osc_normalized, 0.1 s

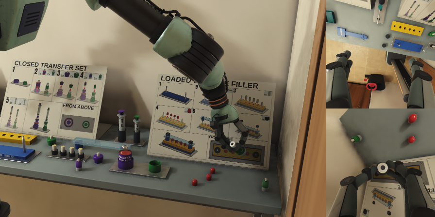R 336 -655 101, 2 -42 -91, 46 81 -36, 21, tips 0 -17 145, 12 20 147, -12 21 147. L 411 361 316, 0 0 -100, 0 -100 0, 126, tips 0 75 145, 12 -74 147, -12 -74 147. Base. Camera -756 -490 604, 94 6 -34, 7 -100 2

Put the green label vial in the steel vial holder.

[0.025, 0.026, 0.013, 0.013, -0.110, -0.180, 0.91, 0.000, -0.012, 0.006, 0.000, 0.011, 0.001, 0.000, 0.012, 0.000, 0.000, 0.000, 0.000, 0.000, 0.000, 0.000, -1.00, 0.000, 0.000, 0.000, 0.000, 0.000, 0.000, 0.000, 0.000, 0.000, 0.000, 0.000, 0.000]
